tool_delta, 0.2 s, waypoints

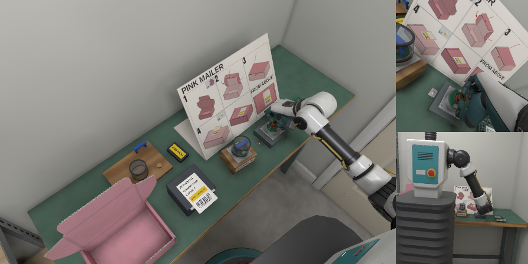R 297 850 583, 0 100 -1, -65 0 76, 4, tips 17 33 106, 19 60 107, 6 43 66, -10 41 58, -21 41 53. Base. Camera 1738, 1 84 54, 100 -1 0

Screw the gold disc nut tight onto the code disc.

R501499500500499555496t502508496i500491496m500500498r500501498l500500499 B500500500
